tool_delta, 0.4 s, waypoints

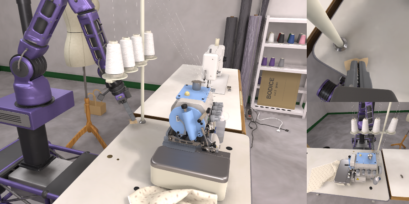R -85 490 1004, 41 91 4, 10 0 -100, 2. Camera 537, 1 38 92, 100 -1 0

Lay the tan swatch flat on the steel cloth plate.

R471648476499512503501
